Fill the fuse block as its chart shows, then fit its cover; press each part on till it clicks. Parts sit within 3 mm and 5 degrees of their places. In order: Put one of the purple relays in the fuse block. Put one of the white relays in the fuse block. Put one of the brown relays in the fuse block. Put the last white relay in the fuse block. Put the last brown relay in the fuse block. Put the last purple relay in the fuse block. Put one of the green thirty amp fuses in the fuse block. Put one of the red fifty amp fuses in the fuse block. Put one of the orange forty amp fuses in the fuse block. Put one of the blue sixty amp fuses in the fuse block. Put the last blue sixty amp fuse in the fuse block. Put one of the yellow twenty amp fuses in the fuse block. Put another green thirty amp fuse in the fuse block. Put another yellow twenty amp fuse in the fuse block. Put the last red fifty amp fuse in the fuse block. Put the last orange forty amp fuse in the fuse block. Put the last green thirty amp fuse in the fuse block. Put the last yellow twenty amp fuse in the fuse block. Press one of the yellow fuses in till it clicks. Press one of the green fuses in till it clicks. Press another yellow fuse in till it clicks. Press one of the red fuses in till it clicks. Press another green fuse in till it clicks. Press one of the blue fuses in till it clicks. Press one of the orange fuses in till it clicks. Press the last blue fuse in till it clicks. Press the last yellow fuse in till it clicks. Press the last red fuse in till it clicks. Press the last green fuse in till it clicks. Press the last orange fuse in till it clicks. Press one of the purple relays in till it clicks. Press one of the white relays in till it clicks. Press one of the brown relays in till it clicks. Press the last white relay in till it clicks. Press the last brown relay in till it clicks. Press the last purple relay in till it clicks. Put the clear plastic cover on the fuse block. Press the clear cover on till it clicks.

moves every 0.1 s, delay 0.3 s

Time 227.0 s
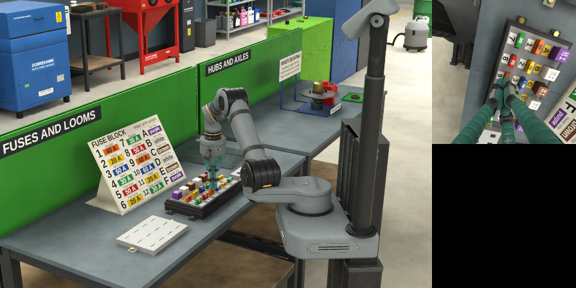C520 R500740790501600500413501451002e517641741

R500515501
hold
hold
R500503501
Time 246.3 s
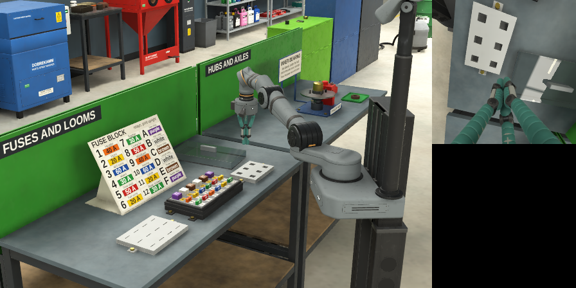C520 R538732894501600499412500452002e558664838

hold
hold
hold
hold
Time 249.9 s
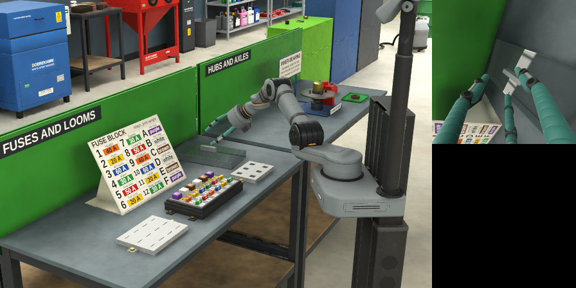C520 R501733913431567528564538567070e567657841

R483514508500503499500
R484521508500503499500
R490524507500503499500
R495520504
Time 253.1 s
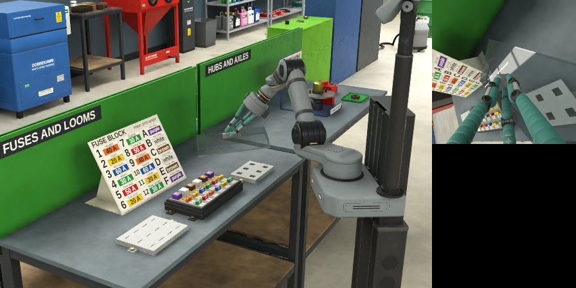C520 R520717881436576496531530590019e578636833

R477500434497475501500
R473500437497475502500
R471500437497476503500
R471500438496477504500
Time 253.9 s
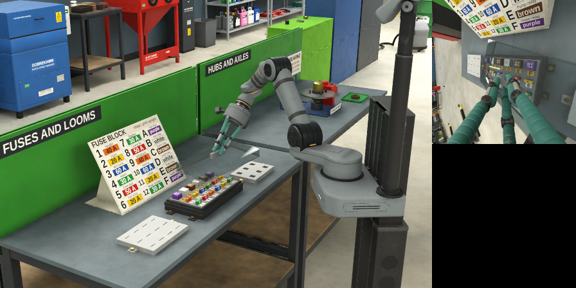C520 R503718825453573450464536586019e562631819

R487527472498495502500e479516494
R496526490
R501516501
hold
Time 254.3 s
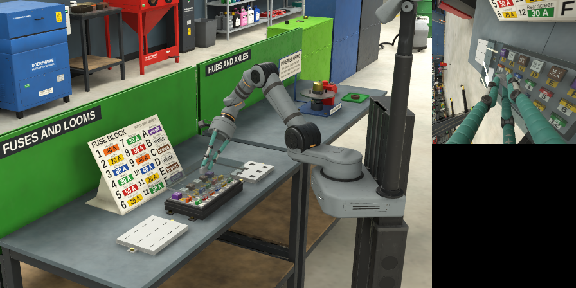C520 R493725803462567437444537574019e549636815

hold
hold
hold
hold
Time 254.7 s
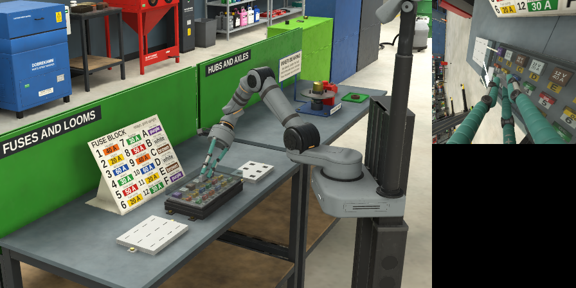C520 R493731802461567437444537574019e546640815

R499503501501500499500
R498508501501500498500
R498509500
R499508500
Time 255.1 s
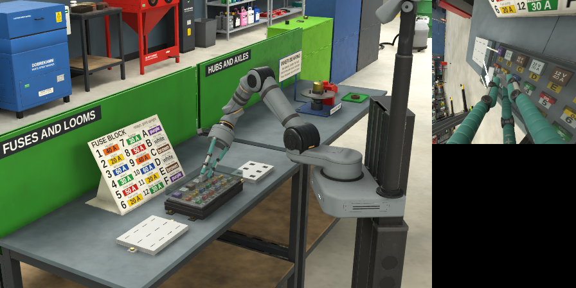C520 R492731802462567437444537574019e546640815

R500507500
R500506500
R500504500
R500504500
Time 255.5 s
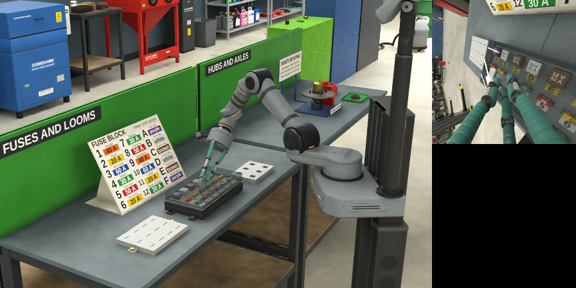C520 R492735802463568437444538574019e544642816

hold
hold
R500504499501500499520
hold
hold
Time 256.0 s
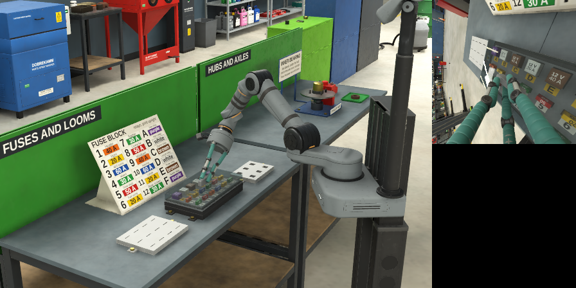C520 R492736802462568437444538574019e544644817

hold
hold
hold
R500497500
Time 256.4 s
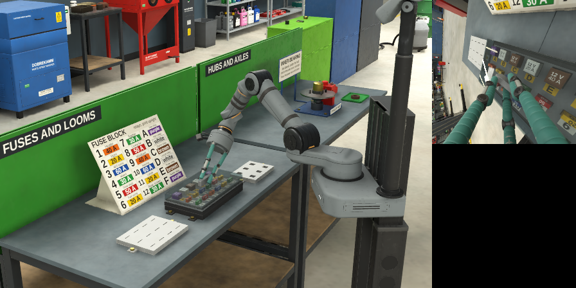C520 R492737802463568437444538574034e544644816

R500489500
R500478500
R500470499
R500471499
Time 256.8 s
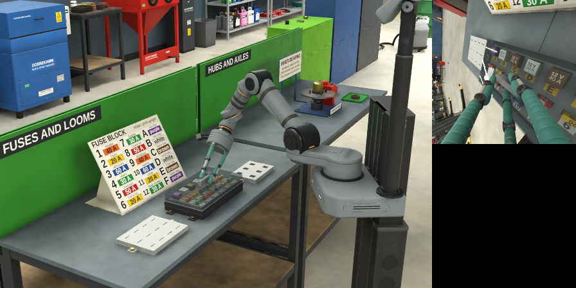C520 R492737802463569437444538574038e544643816

R500478500
R500488501
R500495501
hold
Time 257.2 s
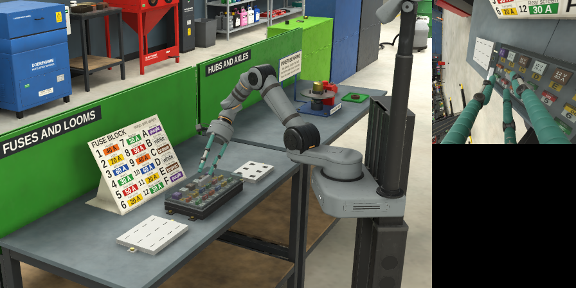C520 R492726802463569438445537574039e547637812

hold
hold
B500500496
B499499483
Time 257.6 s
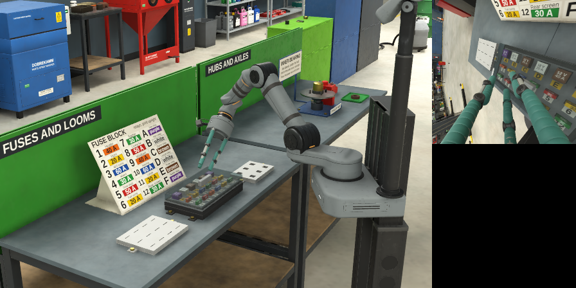C520 R492722802463569438445537574039e548635812

B497496466
R501500501 B496494450
B496493440
B496492435
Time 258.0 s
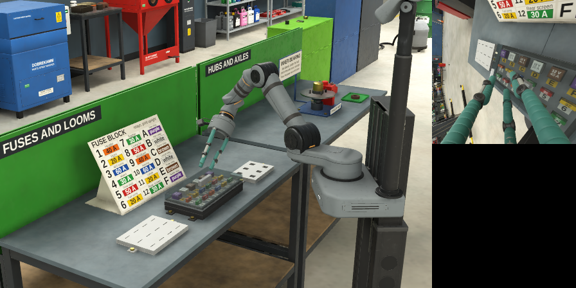C520 R494722807461569439447537576039e549635813

B496492436
B497492442
B498494455
B498496470
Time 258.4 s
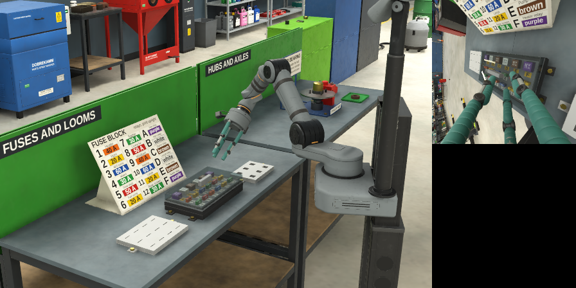C520 R508722834451569447462538584039e562635829

B499499488
hold
hold
hold
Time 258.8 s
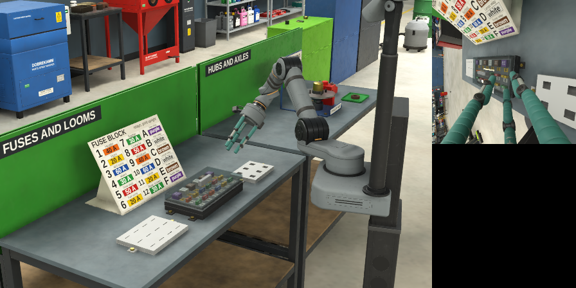C520 R520722851444568453472538588039e575635841

hold
hold
hold
hold
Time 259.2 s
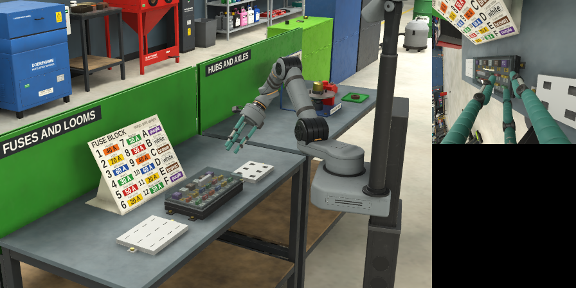C520 R519722850445569453472538588039e575635841

R496497492503504501530
R491495483507509503500
R489495477513515505500
R490497478517521507500
R492499480517524508500
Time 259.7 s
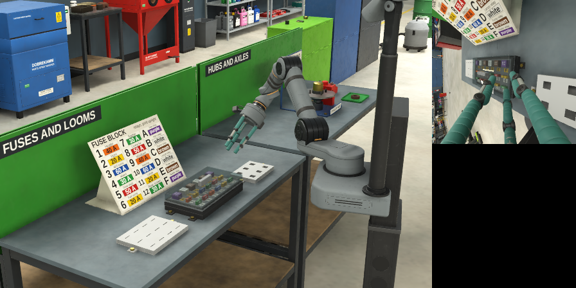C520 R519722849443569455474536589039e575633839

R493500480515525509500
R494502483511522507500e492495456
R495502487508518505500e490503461
R495501488506515505500e491507464
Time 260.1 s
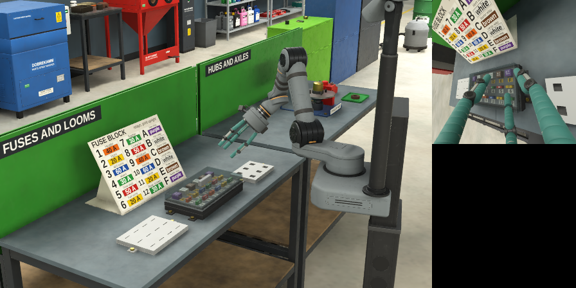C520 R514720840427568490499513599068e577621816

R495500488504515505500e492508465
R493500485502519505500e489507457
R489500480499523505500e486506448
R487500476496526505500
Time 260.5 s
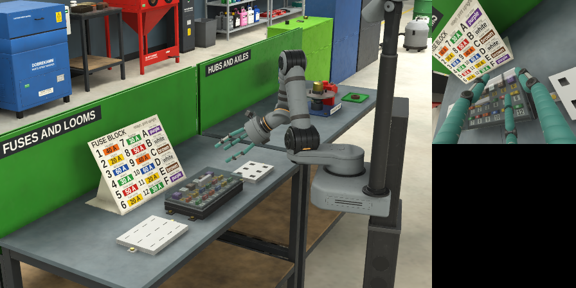C520 R512721833422559520526502596069e573621799

R486500474489525499500e484493435
R485500474480523493500
R484498476479517491500
R487500483483510491500
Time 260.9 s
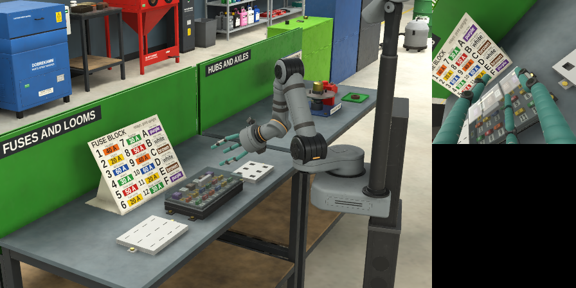C520 R508721825428554544555506583069e567624779

R491501489486505491500
R493501491487503491500
R494502491488503491500
R494504493488503490500
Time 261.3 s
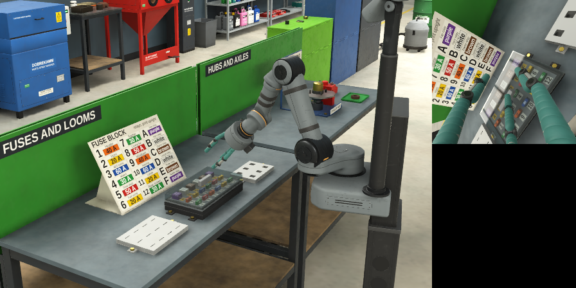C520 R502721816447573544576517563069e565618760

R495504493488503488500
R495504493488502488500
R494504490487502488500e483504525
R491506487484502483500e471510531
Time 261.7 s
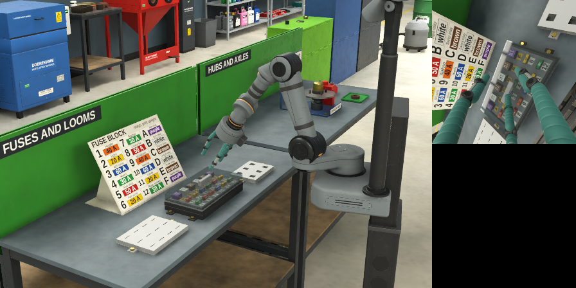C520 R500721812461586532581516556069e562616764

R490509485483501479500e459520532
R490513483486501482500
R492514484491501489500
R496509490495500495500
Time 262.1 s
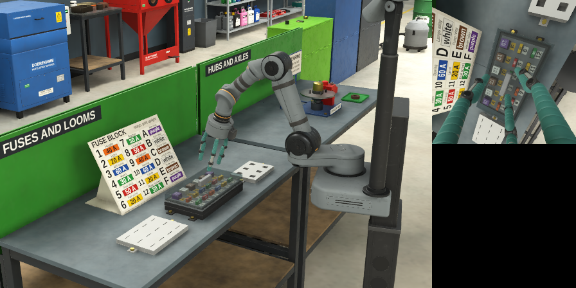C520 R497722808482597515586508550069e553618774

hold
hold
hold
hold
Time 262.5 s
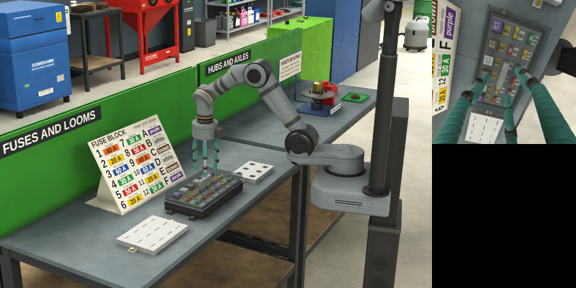C520 R493727802502600501587498549069e540626781

hold
hold
R499500501
hold
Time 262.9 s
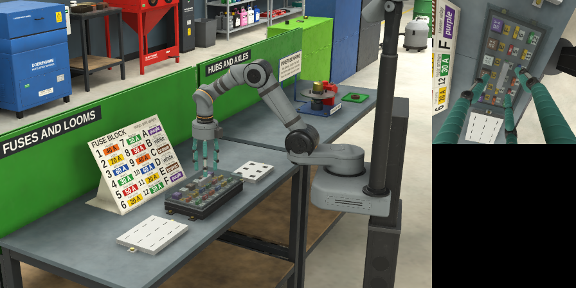C520 R494727802501600500587499549069e541626781

hold
hold
R501507499500500500480
R502515499
R502521500
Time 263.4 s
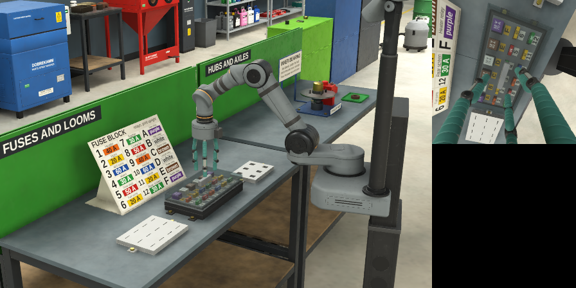C520 R493727803501600500587499549069e540626781

R501524500
R500520500
R500513500
hold
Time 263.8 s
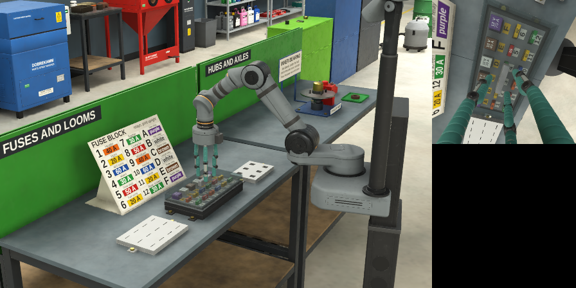C520 R494734802501600500587499549051e539628782

hold
R500501500
R500501500500500500460
R500501500500500500460
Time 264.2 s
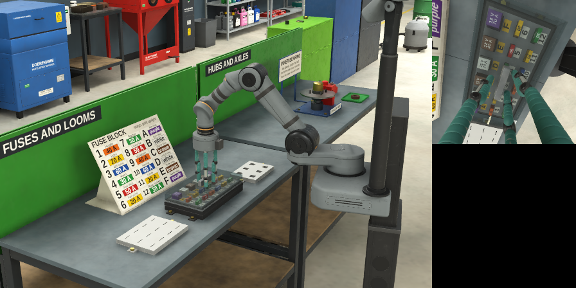C520 R494739802501600500587499549049e536630783

R500501500500500500460
R500501500500500500460
R500501501500500500490
R500500500500500500490
R500500500500500500490
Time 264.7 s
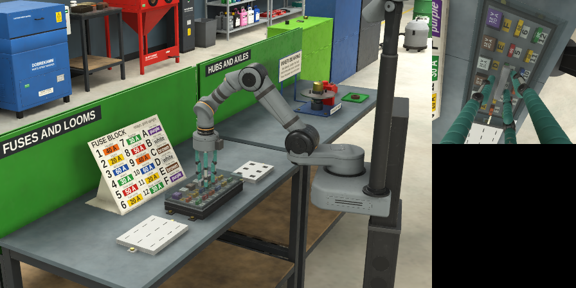C520 R494739802501600500587499549039e536630783

R500500500500500500472
hold
hold
hold
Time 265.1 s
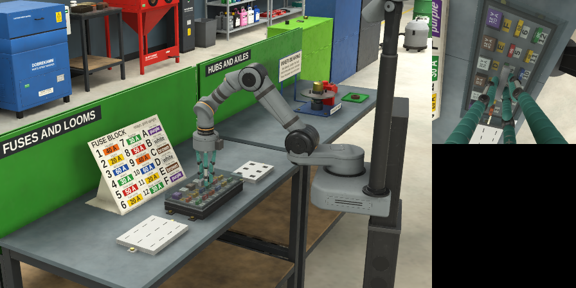C520 R494739802501600500587499549026e536630783

hold
hold
hold
R500504500
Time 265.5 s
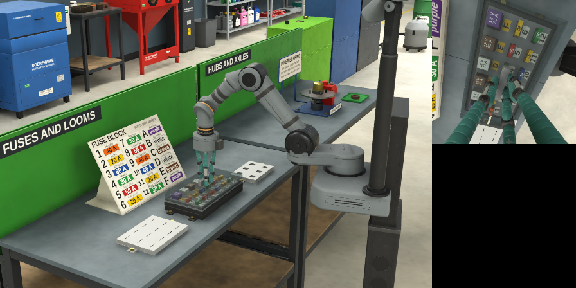C520 R494739802501600500587499549025e536630783

R500507500
R500510500
R500513500
R500514500
R500512500
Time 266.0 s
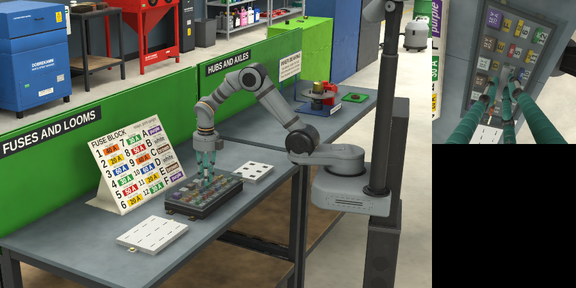C520 R494739802500600500587499549025e536630783

R500508500
R500504500
R500501500
R500498500
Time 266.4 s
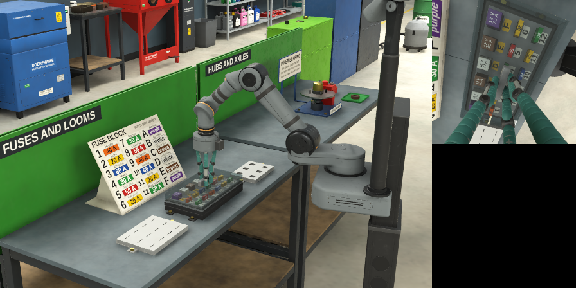C520 R494739802500600500587500549025e536630783

R500497500
hold
hold
R500498500500500499525
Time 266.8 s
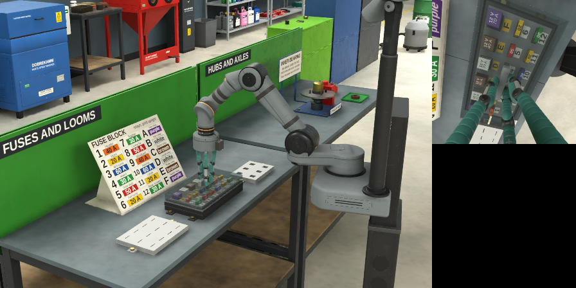C520 R494739802500600500587500549025e537630783

R500497500
R500490500
R501483500
R505474498
R511466497
